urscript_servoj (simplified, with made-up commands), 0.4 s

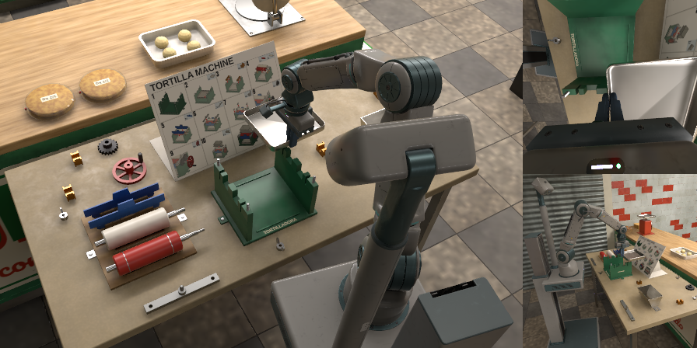R joints 21 23 34 110 -16 52 -84, 513 53 1021, 0 0 -100, 97 25 0, 2. Torso joints 545. Base. Camera -436 480 2103, 61 -22 -76, -30 -95 4
servoj([0.3687, 0.3984, 0.5928, 1.9251, -0.2763, 0.9022, -1.4667])
rq_move(249)
set_torso([0.545])
set_base([0.000, 0.000, 0.0000])

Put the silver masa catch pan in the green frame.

servoj([0.2335, 0.2950, 0.6455, 2.0492, -0.2186, 0.8659, -1.2536])
rq_move(254)
